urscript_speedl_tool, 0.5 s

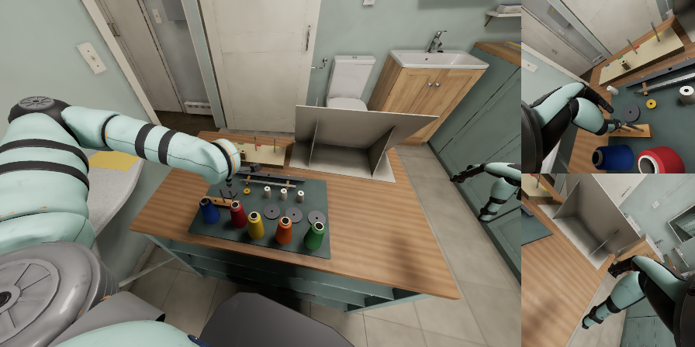R 425 326 208, 0 100 0, 21 0 98, 81, tips 13 -10 103, 18 89 104, 3 90 105. L -121 407 341, 0 100 1, 37 1 -93, 8, tips 13 -25 105, 13 -53 105, 6 -37 62. Base. Camera 559, -4 74 67, 100 5 0

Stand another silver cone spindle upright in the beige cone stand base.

speedl(in_tool([0.000, 0.001, 0.000, 0.00, 0.00, 0.00]), a=5) # right
rq_move(0) # right
set_thumb([0.000, 0.000, 0.000]) # right
set_index([0.000, 0.000, 0.000]) # right
set_middle([0.000, 0.000, 0.000]) # right
speedl(in_tool([-0.007, 0.009, 0.037, 0.00, 0.00, 0.00]), a=5) # left
rq_move(231) # left
set_thumb([0.000, 0.000, 0.000]) # left
set_index([0.000, 0.000, 0.000]) # left
set_middle([0.000, 0.000, 0.000]) # left
set_base([0.000, 0.000, 0.000])
